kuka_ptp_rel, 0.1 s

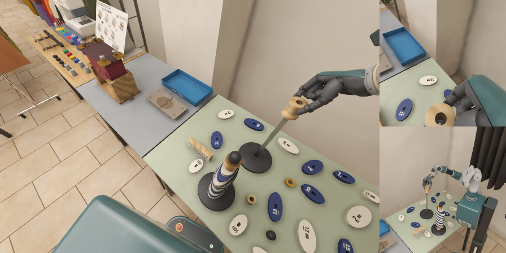R joints 68 53 -46 107 90 -83 43, 510 -115 351, -31 41 -86, 94 29 -20, 19, tips 14 23 124, 15 68 125, 7 45 63, -10 43 56, -22 42 51. Torso joints 712. Base. Head 25 55. Camera 119 27 663, 52 25 -82, 43 -90 0

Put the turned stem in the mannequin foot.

PTP_REL {A1 -0.31, A2 0.05, A3 -0.09, A4 0.11, A5 -0.18, A6 0.29, A7 -0.06}
GRIP(3.9)
